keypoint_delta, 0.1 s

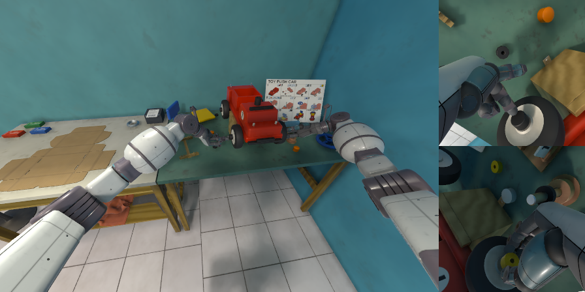R 386 489 681, -99 -2 -17, -10 86 50, 20, tips 22 38 153, 33 79 154, 9 78 154. L 38 489 623, 96 20 20, 24 -95 -22, 0, tips 75 -104 111, 24 -72 157, 8 -54 93. Base. Head -9 41. Camera 1413, 0 66 75, 100 0 0

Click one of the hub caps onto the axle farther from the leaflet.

R495500500499513507502487492t504532488i497482494m499485493 L501500500t460552485i499500499m500499500 B500500500 E499500
